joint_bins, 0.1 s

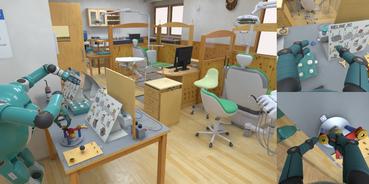R joints 86 58 -62 127 90 -94 104, 362 -124 100, 2 0 -100, 96 -29 2, 27, tips 0 -22 145, 12 22 147, -12 22 147. L joints 89 84 -45 138 -117 83 -13, 484 215 314, 82 -5 -57, -3 -100 5, 73, tips 0 46 145, 12 -45 147, -12 -44 147. Torso joints 466. Base. Camera 549 -1422 801, 26 90 -35, 96 -28 -1

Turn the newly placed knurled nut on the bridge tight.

127 128 129 128 128 128 82 57 128 128 128 128 128 128 128 128 128 128 128 128 128 128 128 128 149 128 128 128 128 128 128 128 128 128 128 128 128 128
